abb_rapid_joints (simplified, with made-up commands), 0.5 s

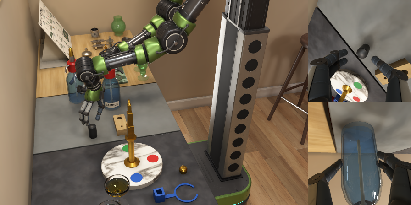R joints -16 10 57 -75 -35 -23, 668 -102 76, 74 32 -59, -40 92 0, 76, tips 0 -46 145, 12 47 146, -12 46 146. L joints -2 28 51 16 -95 46, 623 199 88, 21 21 -95, -68 -67 -30, 57, tips 0 37 146, 12 -37 147, -12 -37 146. Torso joints 784. Base. Camera 653 1363 951, -20 -80 -57, -97 24 0
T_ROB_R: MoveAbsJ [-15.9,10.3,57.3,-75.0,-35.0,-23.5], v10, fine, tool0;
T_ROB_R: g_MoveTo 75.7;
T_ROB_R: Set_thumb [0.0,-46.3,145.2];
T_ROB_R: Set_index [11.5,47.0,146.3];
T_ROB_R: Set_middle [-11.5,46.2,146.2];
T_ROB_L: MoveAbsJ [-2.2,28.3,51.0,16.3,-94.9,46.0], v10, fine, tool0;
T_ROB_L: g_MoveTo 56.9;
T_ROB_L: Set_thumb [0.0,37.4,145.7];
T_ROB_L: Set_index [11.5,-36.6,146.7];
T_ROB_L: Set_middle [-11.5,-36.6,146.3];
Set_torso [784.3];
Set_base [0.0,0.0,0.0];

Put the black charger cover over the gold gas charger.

T_ROB_R: MoveAbsJ [-15.9,10.1,57.8,-74.8,-35.1,-23.7], v10, fine, tool0;
T_ROB_R: g_MoveTo 60.9;
T_ROB_R: Set_thumb [0.0,-16.6,140.9];
T_ROB_R: Set_index [11.5,21.8,142.7];
T_ROB_R: Set_middle [-11.5,22.0,142.8];
T_ROB_L: MoveAbsJ [-2.1,37.0,25.4,16.6,-78.5,41.2], v300, fine, tool0;
T_ROB_L: g_MoveTo 44.5;
T_ROB_L: Set_thumb [0.0,28.6,144.5];
T_ROB_L: Set_index [11.5,-29.5,146.6];
T_ROB_L: Set_middle [-11.5,-30.7,146.4];
Set_base [0.2,-0.2,0.0];
